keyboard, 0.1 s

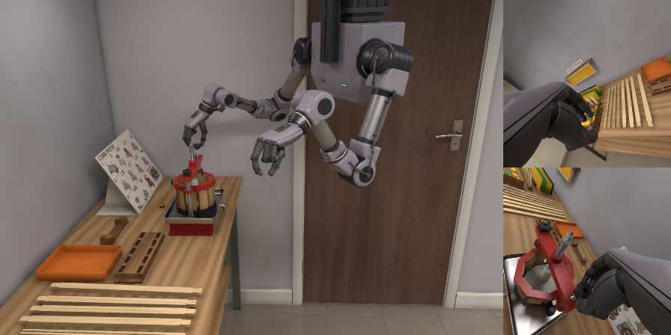R -243 527 1662, 1 100 1, -86 1 -51, 28, tips 15 25 125, 22 68 125, 5 67 125, -12 43 56, -28 40 50. L 24 405 1033, -23 95 -19, 86 29 42, 22, tips 15 -28 124, 22 -66 126, 5 -65 125, -11 -40 66, -27 -37 60. Base. Camera 815, -1 36 93, 100 3 0

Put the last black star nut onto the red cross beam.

R> f3 x15 L> x1
